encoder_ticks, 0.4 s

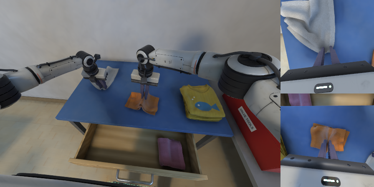R joints 89 -3 -105 53 -82 78 -116, 542 23 843, 0 0 -100, 16 99 0, 9. L joints 75 38 -87 63 75 -65 27, 639 312 798, 26 0 -97, 0 -100 0, 22. Torso joints 351. Base. Head 6 49. Camera 147 8 1318, 66 7 -75, 10 -99 0
3059,2014,854,2652,1114,2930,731,9,2896,2483,1060,2760,2903,1306,2352,22,351,0,0,2048,2114,2602

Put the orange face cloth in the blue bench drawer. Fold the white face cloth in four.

3114,2044,869,2717,1143,2958,755,4,2894,2489,1062,2757,2905,1309,2344,13,351,0,0,2048,2112,2602
